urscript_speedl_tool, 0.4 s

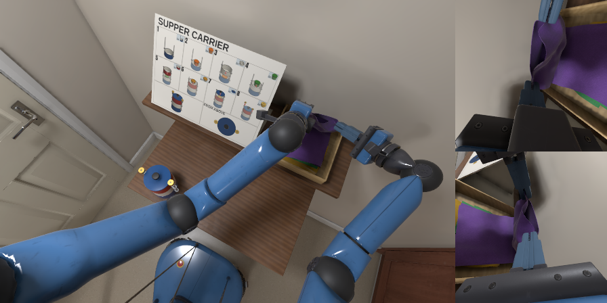R 346 569 328, -49 37 79, 29 -78 55, 2. L 236 563 380, 45 58 68, -27 82 -51, 2. Base. Camera 1037, 2 92 40, 100 -2 0

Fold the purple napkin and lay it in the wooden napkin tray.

speedl(in_tool([-0.018, 0.063, 0.016, -0.11, 0.02, -0.14]), a=5) # right
rq_move(247) # right
speedl(in_tool([-0.002, -0.061, 0.027, 0.04, -0.01, 0.01]), a=5) # left
rq_move(246) # left
set_base([0.000, 0.000, 0.000])
